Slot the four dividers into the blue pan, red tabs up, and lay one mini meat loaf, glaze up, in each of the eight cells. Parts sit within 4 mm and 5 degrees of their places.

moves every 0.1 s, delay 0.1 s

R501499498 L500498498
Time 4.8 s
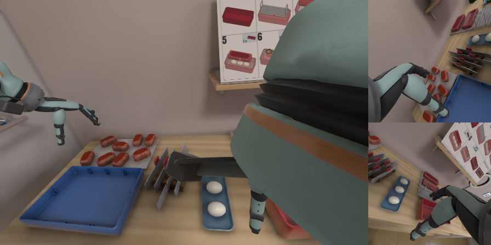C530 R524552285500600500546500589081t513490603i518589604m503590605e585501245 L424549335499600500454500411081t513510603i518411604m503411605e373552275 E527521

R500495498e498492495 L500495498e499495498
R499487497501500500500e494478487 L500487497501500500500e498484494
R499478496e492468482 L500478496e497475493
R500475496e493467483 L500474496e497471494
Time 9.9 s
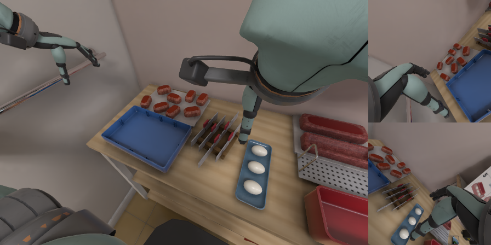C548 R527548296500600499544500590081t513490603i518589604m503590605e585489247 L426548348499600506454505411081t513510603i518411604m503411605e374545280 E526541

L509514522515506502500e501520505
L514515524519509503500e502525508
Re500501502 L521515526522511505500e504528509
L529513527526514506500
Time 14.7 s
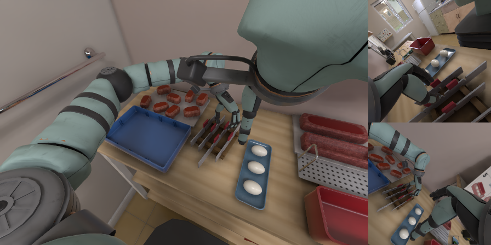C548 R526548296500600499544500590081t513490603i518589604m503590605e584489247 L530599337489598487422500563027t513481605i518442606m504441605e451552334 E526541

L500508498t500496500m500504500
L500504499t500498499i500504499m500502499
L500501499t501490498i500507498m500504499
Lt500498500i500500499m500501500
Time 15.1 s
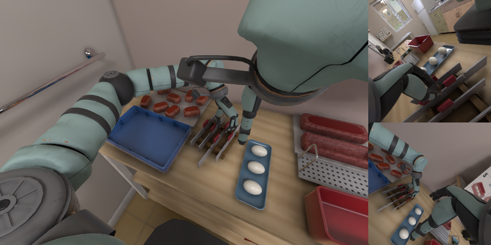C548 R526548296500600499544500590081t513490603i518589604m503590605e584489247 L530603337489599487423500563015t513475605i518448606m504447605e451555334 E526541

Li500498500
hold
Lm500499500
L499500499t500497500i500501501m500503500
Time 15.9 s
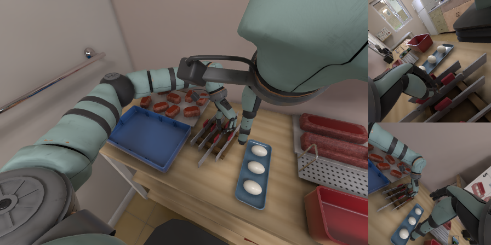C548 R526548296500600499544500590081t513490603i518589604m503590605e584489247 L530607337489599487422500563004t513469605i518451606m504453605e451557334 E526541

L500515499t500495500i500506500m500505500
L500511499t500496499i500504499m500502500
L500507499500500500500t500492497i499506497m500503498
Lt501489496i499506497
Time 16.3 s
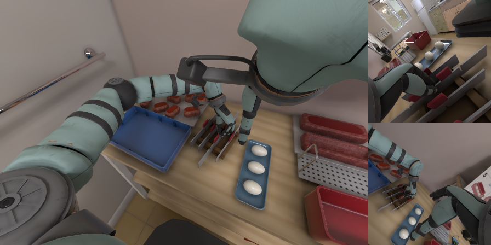C548 R526548296500600500544500590081t513490603i518589604m503590605e584489247 L530613337489599487423500563000t513467605i518456606m503455606e452560333 E526541

Li500504498
Li500503498
Li500503498
hold
L499499499
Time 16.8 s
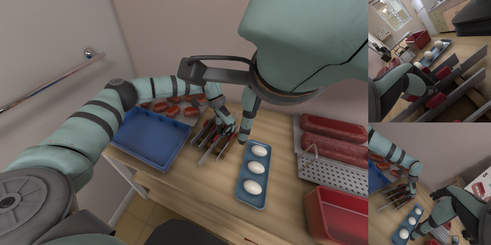C548 R526548296500600499544500590081t513490603i518589604m503590605e584489247 L530613337489598487423500563000t513467605i518457606m503456605e452560334 E526541

L499498499
L500492499
L500484498
L500473498
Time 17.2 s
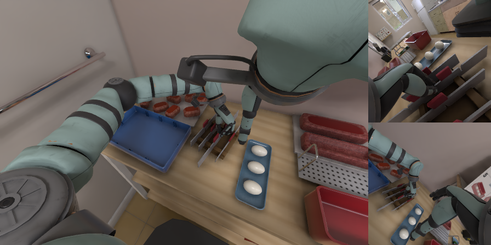C548 R526548296500600499544500590081t513490603i518589604m503590605e584489247 L530610336489598487422500563000t513467605i518457606m503456605e452558333 E526541

L498465498
L493458499500504500500
L486457500500508500500
L475470501500514500500
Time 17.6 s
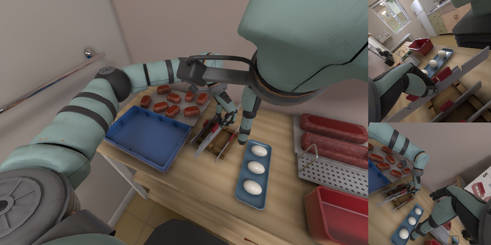C548 R526548296500600499544500590081t513490603i518589604m503590605e584489247 L528596337489599487425500566000t513467605i518457606m503456605e450552334 E526541

L465486502500519500500
L460494503500522499500
L459497503500522499500
L459498502500522500500
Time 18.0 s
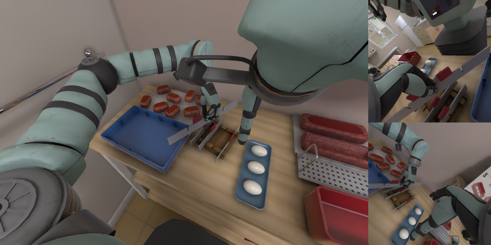C548 R526548296500600499544500590081t513490603i518589604m503590605e584489247 L513590339487599491447500585000t513467605i518457606m503456605e444545334 E526541

L460499502500523500500
L460499502500522500500
L460499502501522500500
L460499502501522500500
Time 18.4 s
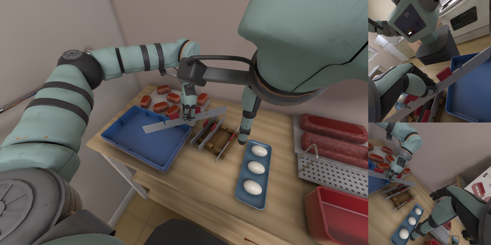C548 R526548296500600499544500590081t513490603i518589604m503590605e584489247 L495590340486599496477500597000t513467605i518457606m503456605e436540332 E526541

L459499502500522501500
L459499502500523501500
L460499502500523500500
L460499502500522500500
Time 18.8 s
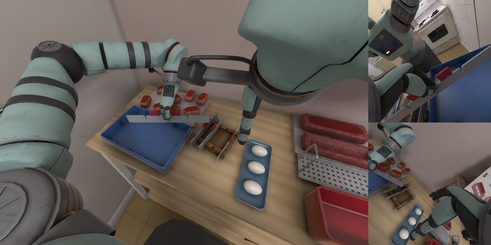C548 R526548296500600499544500590081t513490603i518589604m503590605e584489247 L475590342487599502515500599000t513467605i518457606m503456605e427532329 E526541

L460500502500522500500
L462506502500521500500
L467513502500518501500
L478519501500512501500
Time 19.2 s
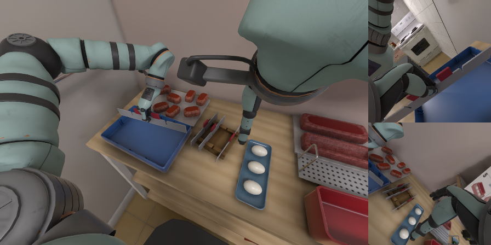C548 R526548296500600499544500590081t513490603i518589604m503590605e584489247 L459594344488599506544500590000t513467605i518457606m503456605e419529325 E526541

R501499499 L489521500500506500500
L497514499
L500506499
L500501498
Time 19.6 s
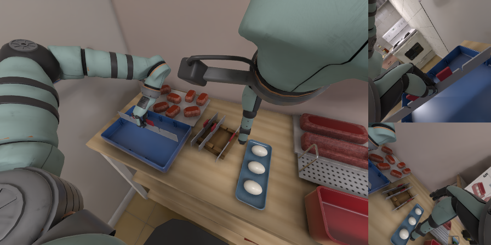C548 R526548296500600499544500590081t513490603i518589604m503590605e584489247 L456600344489599506548500588000t513467605i518457606m503456605e418531325 E526541

L500499498
hold
hold
L501500498501498502500
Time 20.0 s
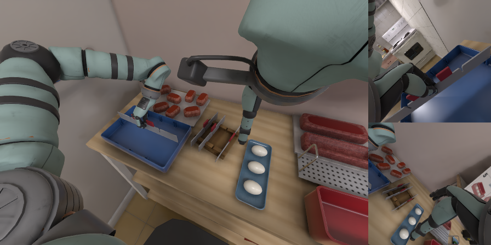C548 R526548296500600499544500590081t513490603i518589604m503590605e584489247 L456601345489599506548500588000t513467605i518457606m503456605e418532326 E526541

L501502497501496504500
L500504497
L500504498t502488495i500503498m500502499
L499503499500500501500
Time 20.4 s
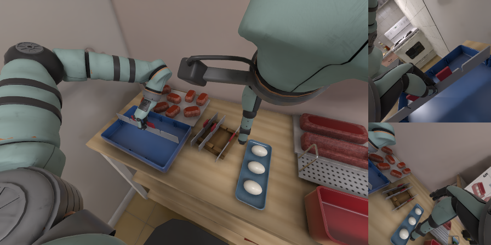C548 R526548296500600499544500590081t513490603i518589604m503590605e584489247 L456603344485599507545501589000t513467605i518457606m503456605e419533326 E526541

L498501500
L499501499502500502500
L501502498502500503500
L501501498501500502500
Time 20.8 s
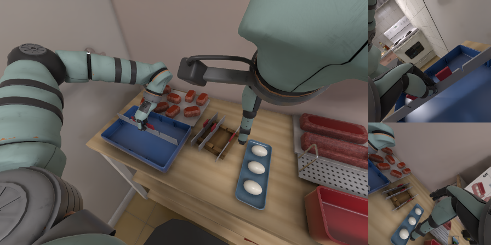C548 R526548296500600499544500590081t513490603i518589604m503590605e584489247 L455605344482598508545501589000t513467604i518457606m503455605e419534326 E526541

hold
hold
L500497500498498501500
L501497501496497501500
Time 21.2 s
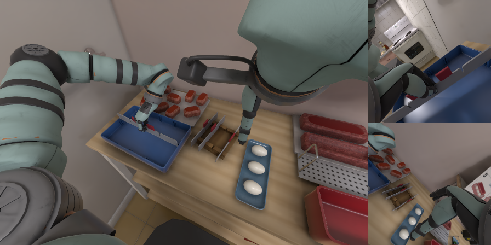C548 R526548296500600499544500590081t513490603i518589604m503590605e584489247 L455605344481598508545502589000t513467604i518457606m503455605e420534327 E526541

L501500500497498500500
L501505499499499500500
L500508498
L500508498
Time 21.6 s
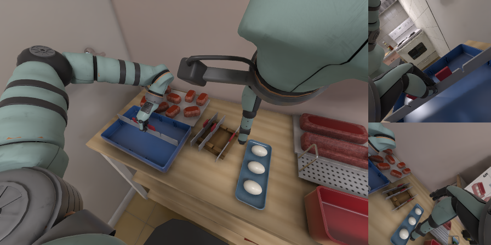C548 R526548296500600499544500590081t513490603i518589604m503590605e584489247 L455607345480598503542505591000t512467604i518457606m503455606e422536328 E526541

L500509499
L500509499
L499508499
L499509499
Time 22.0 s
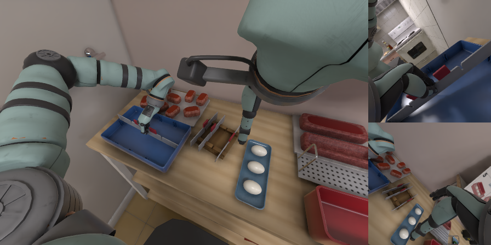C548 R526548296500600500544500590081t513490603i518589604m503590605e584489247 L455610345480598504542505591000t513466604i518457606m503455606e422538329 E526541

hold
L499504499
L499503499
hold
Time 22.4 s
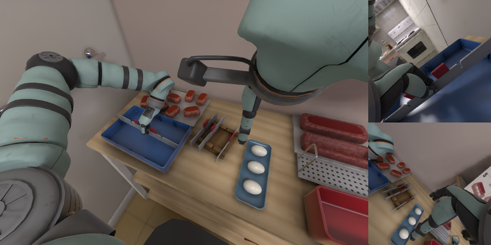C548 R526548296500600499544500590081t513490603i518589604m503590605e584489247 L455612345480598504542505591000t513466604i518457606m503455605e422539329 E526541

L499501499
L499495499
L499487499t502489497i499504498m501504499
L499480499
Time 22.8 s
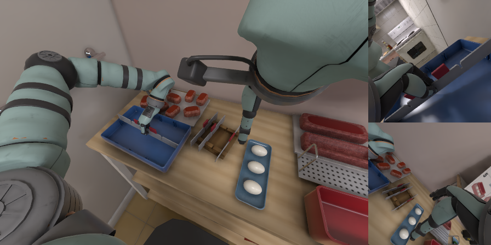C548 R526548296500600499544500590081t513490603i518589604m503590605e584489247 L455611345480598504542505591000t513467604i518456606m503455606e422538329 E526541

L499478498
L500478498
L501480498
L501488498
